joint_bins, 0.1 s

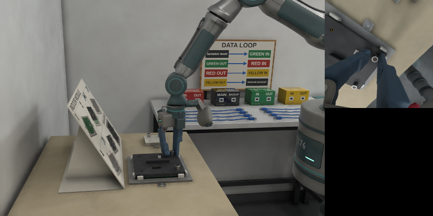R joints 13 54 96 1 30 -120, 595 -130 37, 1 1 -100, -96 -28 -1, 24. Torso joints 258. Base. Camera 822 932 498, -16 -95 -27, -99 16 2

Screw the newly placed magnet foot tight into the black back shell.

128 128 128 127 128 125 33 128 128 128 128
